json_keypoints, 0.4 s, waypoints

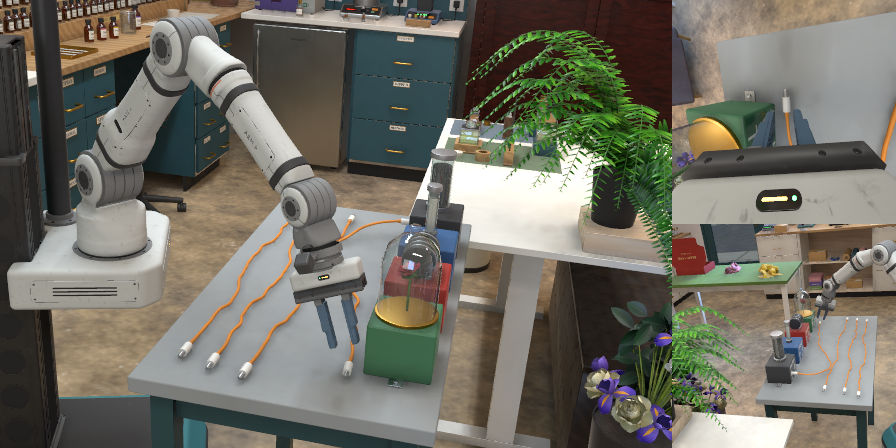R 485 -516 54, 26 -29 -92, -91 24 -34, 26. Camera 290 -1605 687, 14 92 -37, 99 -13 6
{"arm": {"points": [453.2, -480.6, 164.7, 505.7, -521.4, 62.2, 463.7, -510.1, 46.6]}}

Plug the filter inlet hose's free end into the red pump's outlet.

{"arm": {"points": [464.4, -491.5, 131.3, 507.1, -531.3, 24.5, 470.1, -520.2, 13.2]}}
